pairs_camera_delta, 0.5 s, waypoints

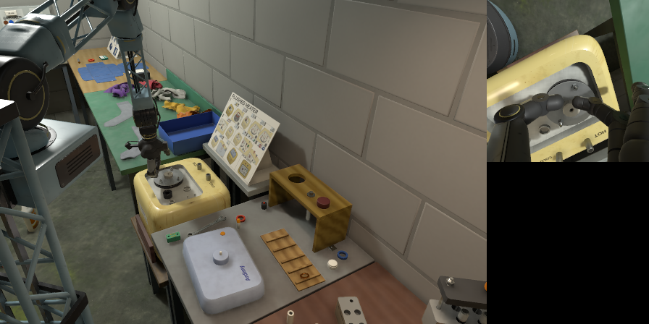R -368 38 1515, 0 77 64, 0 -64 77, 13, tips 0 -19 159, 30 115 164, 0 17 161, -30 115 164. Camera 878, 0 -85 -52

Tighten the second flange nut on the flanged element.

position x=+19 y=+22 z=-21 rotation rx=+0.1 ry=-41.2 rz=-24.9 grip=-1 thumb thumb_x=+0 thumb_y=+1 thumb_z=-1 index index_x=+0 index_y=+10 index_z=-8 middle middle_x=+0 middle_y=+0 middle_z=+0 ring ring_x=+0 ring_y=+9 ring_z=-7
